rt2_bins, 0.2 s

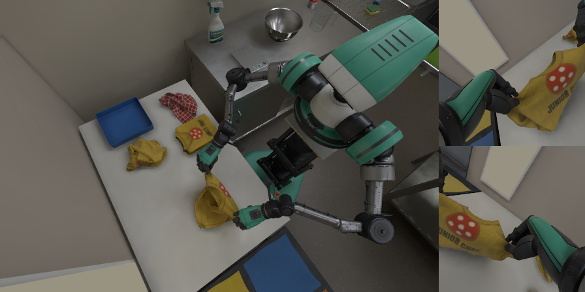R 575 -111 980, 28 19 -94, 93 18 31, 0, tips 17 35 124, 23 51 126, 3 49 126, -13 47 122, -28 49 109. L 574 125 980, 27 -20 -94, -93 20 -31, 1, tips 17 -34 125, 21 -51 126, 3 -49 126, -12 -47 122, -28 -49 110. Base. Camera 743 164 1916, -28 -34 -90, -83 55 5

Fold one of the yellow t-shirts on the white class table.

0 108 128 114 128 126 130 255 128 128 128 128 128 128 128 128 128 128 128 128 128 128 128 108 128 114 128 127 126 255 128 127 128 128 128 128 128 128 128 128 128 128 128 128 128 128 128 128
